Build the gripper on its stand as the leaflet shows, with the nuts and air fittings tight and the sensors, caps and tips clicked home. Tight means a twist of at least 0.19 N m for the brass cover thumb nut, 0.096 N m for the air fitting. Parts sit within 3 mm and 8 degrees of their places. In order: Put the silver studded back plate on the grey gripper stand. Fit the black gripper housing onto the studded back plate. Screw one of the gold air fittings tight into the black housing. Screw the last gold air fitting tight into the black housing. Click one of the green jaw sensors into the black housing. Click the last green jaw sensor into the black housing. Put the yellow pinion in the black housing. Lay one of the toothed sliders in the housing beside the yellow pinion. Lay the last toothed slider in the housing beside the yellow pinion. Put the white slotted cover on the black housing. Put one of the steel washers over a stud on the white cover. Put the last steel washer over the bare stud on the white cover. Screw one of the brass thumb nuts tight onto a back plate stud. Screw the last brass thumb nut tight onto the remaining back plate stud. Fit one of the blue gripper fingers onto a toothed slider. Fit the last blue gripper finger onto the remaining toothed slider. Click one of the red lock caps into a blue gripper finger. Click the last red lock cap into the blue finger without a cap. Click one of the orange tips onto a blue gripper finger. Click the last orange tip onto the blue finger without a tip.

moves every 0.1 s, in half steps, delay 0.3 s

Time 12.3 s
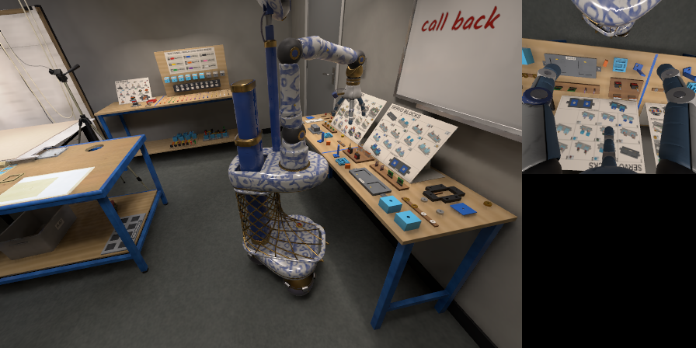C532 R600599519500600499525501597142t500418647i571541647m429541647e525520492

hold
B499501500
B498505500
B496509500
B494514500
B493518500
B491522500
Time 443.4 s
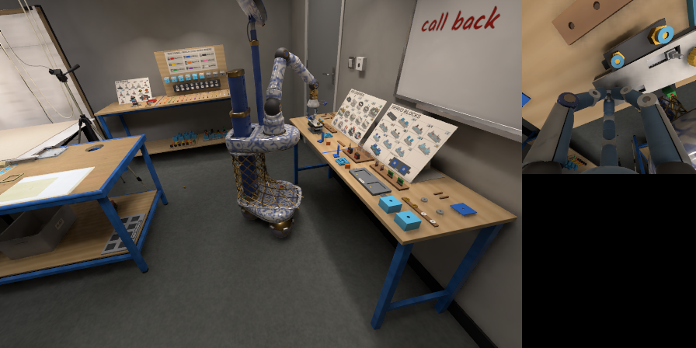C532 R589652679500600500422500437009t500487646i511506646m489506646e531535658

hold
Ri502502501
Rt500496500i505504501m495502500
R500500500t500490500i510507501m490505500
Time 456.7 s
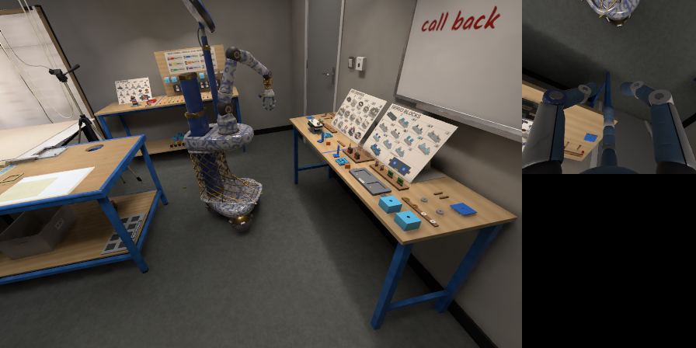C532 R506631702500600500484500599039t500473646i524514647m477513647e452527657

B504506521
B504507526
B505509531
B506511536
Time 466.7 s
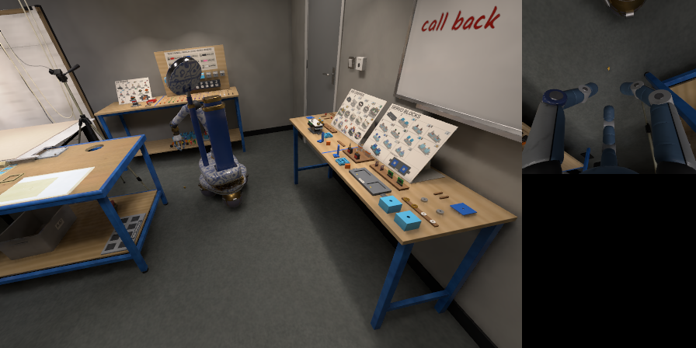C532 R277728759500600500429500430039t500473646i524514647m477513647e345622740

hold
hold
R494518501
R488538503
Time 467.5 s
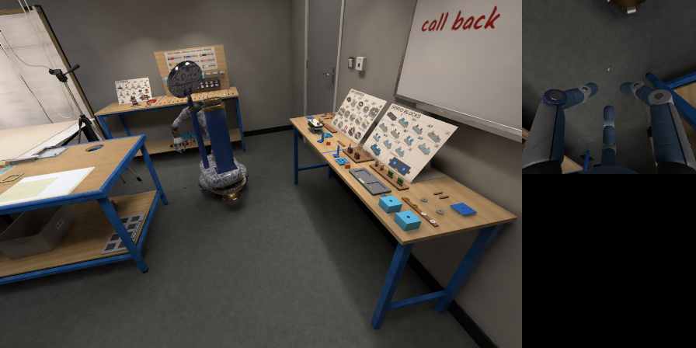C532 R276735759500600500429500430039t500473646i524514647m477513647e343628741

R464608510
R465606508
R466606509
R464608510
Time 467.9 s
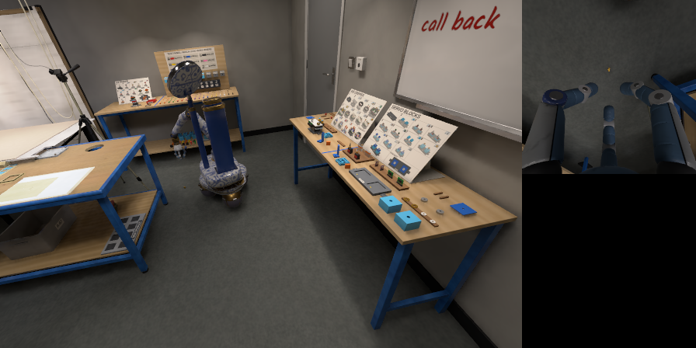C532 R269756761501600500429501429039t500473646i524514647m476513647e327637746

R464608510e438584510
R464608510e443586507
R466606509
R471602506
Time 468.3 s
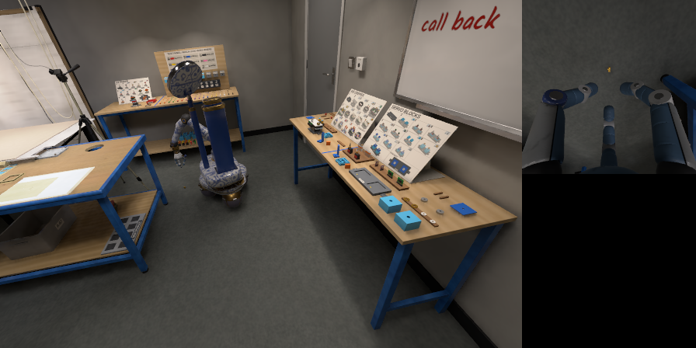C532 R262780763501600500429501429039t500473646i524514647m476513647e312654751

R480588505
R488574503
R492568502
R494568501
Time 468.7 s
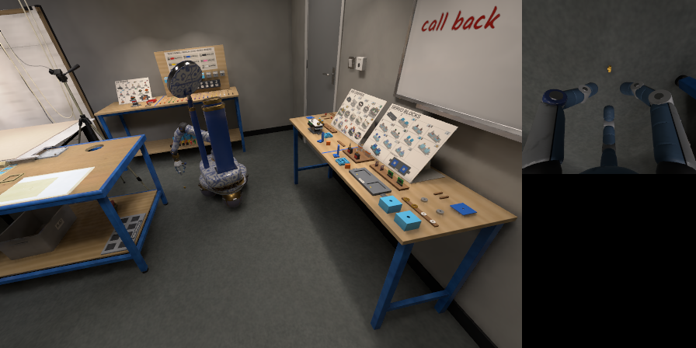C532 R255803765501600500429501429039t500473646i524514647m476513647e300674753

R497568499
R499566498
R500554500
R500538500
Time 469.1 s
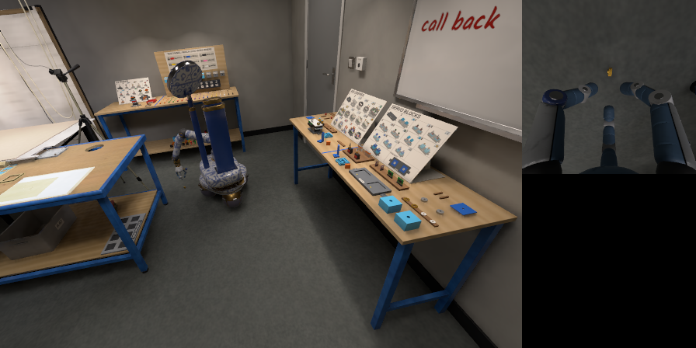C532 R253819766501600500429501429039t500473646i524514647m476513647e296688755

R500520500
hold
hold
hold
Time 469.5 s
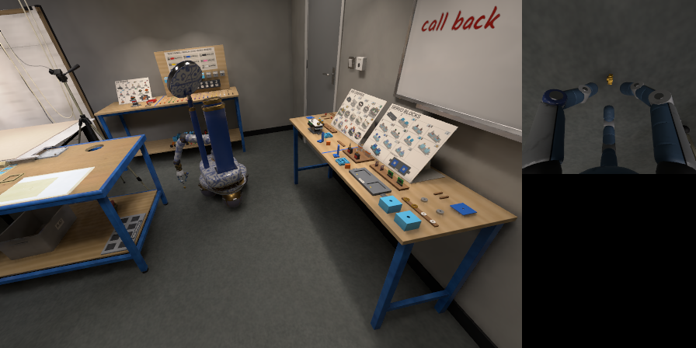C532 R253831766501600500429501429039t500473646i524514647m476513647e295699755

hold
R500500500500502500500
hold
hold
hold
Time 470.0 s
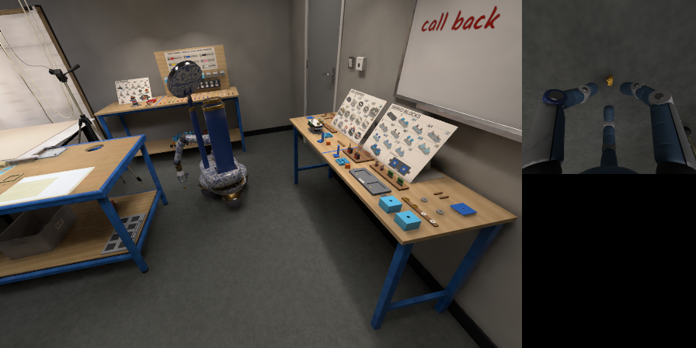C532 R253832766500600500429500429039t500473646i524514647m476513647e295699755

R495512503
R489524505
R485532507
R485536507
R488534507
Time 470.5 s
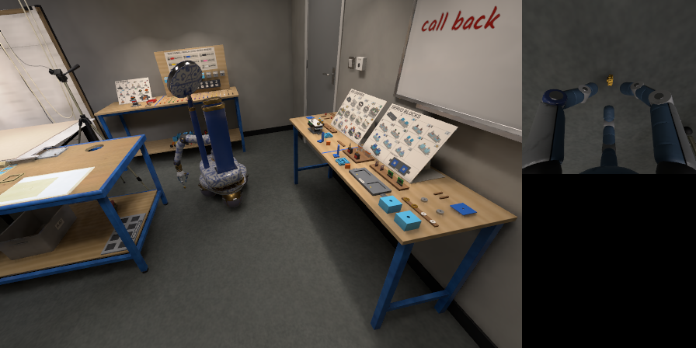C532 R253833766500600500429500430039t500473646i524514647m476513647e295701755

R490532506
R495528503
R498524501
R499518503
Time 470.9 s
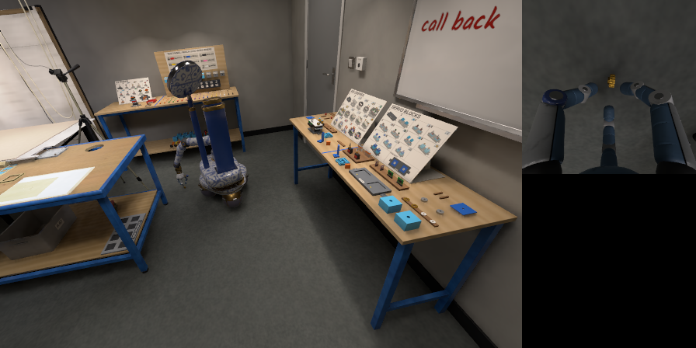C532 R250840768501600500429501430039t500473646i524514647m476513647e295711755

R500510504
R503504505
R503502505
R501500506
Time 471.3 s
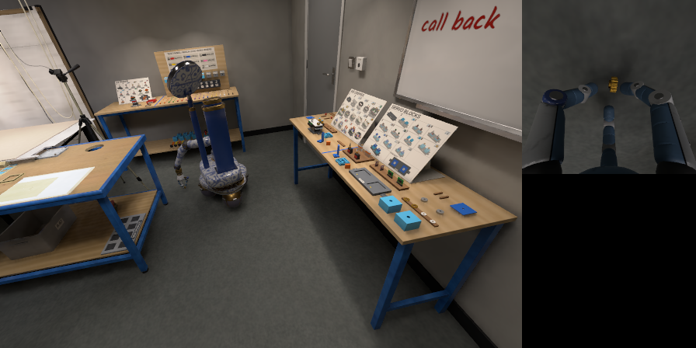C532 R249846768501600500429501430039t500473646i524514647m476513647e296718755

R501500506
R503500505
R503500505
R501498506
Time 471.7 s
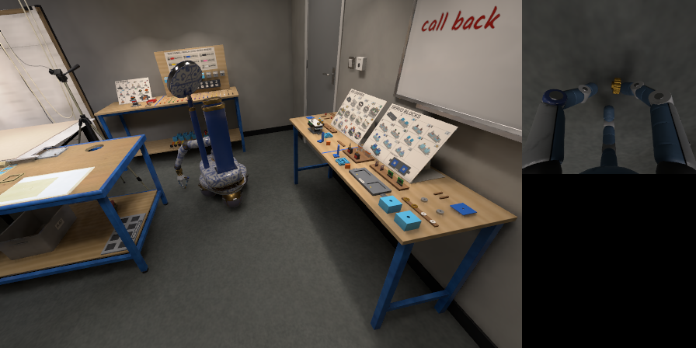C532 R249847769500600500429500430039t500473646i524514647m476513647e296718756

R501500506
R503500505
R502498503
R500494504
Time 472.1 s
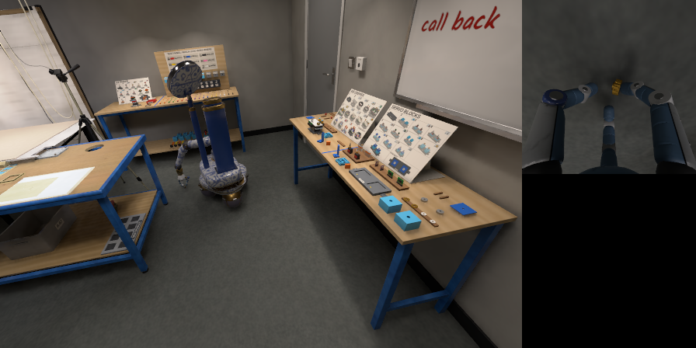C532 R250847771500600500429500430039t500473646i524514647m476513647e297718757

R502492503
R501488502
R500486500
R500490500
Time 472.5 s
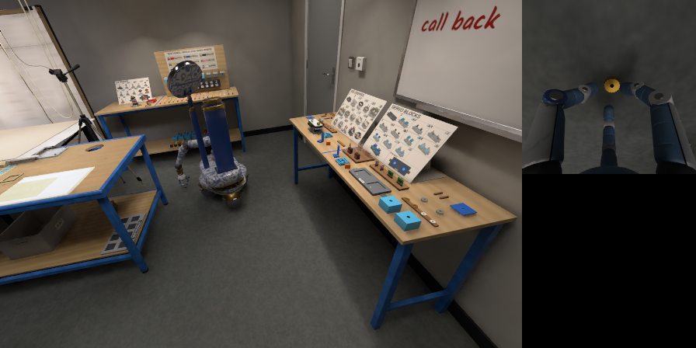C532 R250846772500600500429500430039t500473646i524514647m476513647e297717758

hold
hold
hold
hold
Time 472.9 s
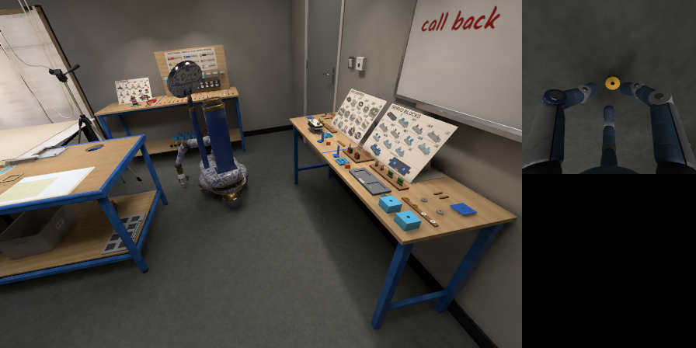C532 R250844772500600500429500430039t500473646i524514647m476513647e296715758

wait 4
R510502494
R518508487
R514516489
R507524493
R502522496
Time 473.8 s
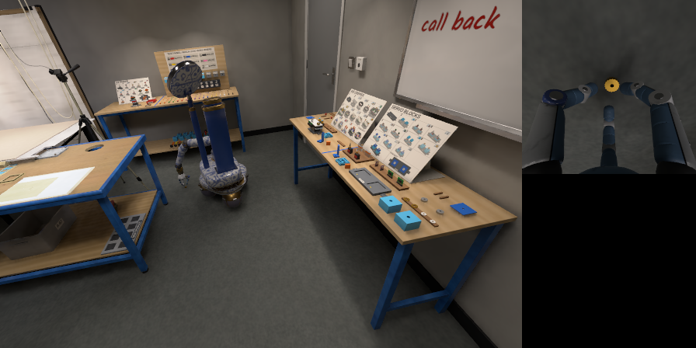C532 R252844771500600500429500430039t500473646i524514647m476513647e296714758

R502516499
hold
R500502500
hold
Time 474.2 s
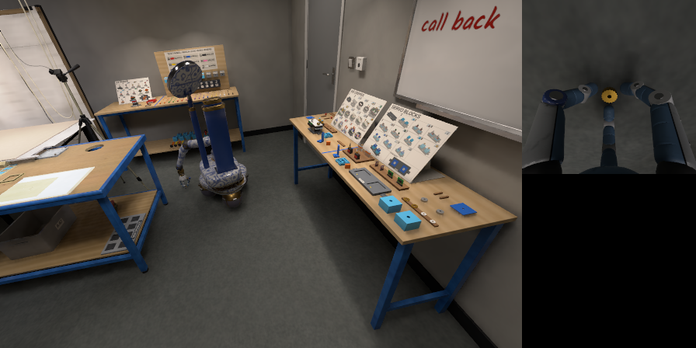C532 R253849770500600500429500430039t500473646i524514647m476513647e296717757

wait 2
Rt500505500i495497500m505497500
Rt500511500i490494500m510494500
Rt500512500i489494500m511494500
Rt500502499i496498498m504498498
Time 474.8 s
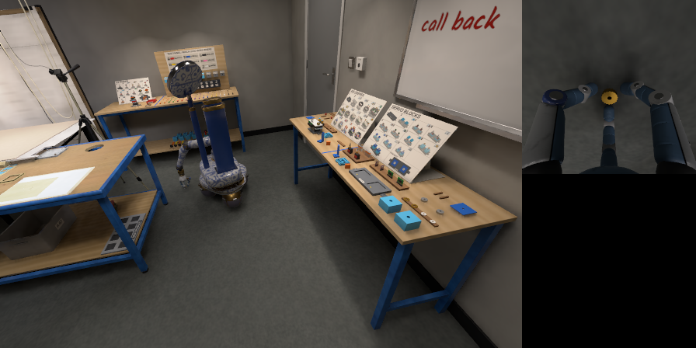C532 R253849770500600500429500430039t500473646i524513647m477513647e297718757

Rt500504498i493496496m507496496
Rt500505497i492495495m509495495
Ri492496497m508496497
Rm507496497
